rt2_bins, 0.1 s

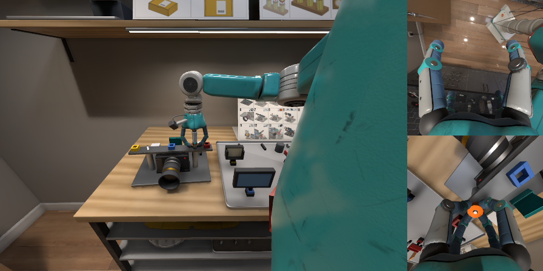R 401 -408 119, -1 1 -100, 64 -77 -1, 20, tips 0 -17 122, 18 0 122, 0 16 122, -16 0 122. L 324 425 627, 0 0 -100, 0 -100 0, 126, tips 0 73 123, 73 0 123, 0 -73 123, -73 0 123. Base. Head -55 28. Camera 128 -75 386, 51 -72 -47, -82 -57 0

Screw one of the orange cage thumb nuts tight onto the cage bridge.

0 128 128 128 128 128 128 244 128 123 131 136 128 134 128 135 133 120 128 133 128 128 128 128 128 128 0 128 128 128 128 128 128 128 128 128 128 128 128 128 128 128 128 128
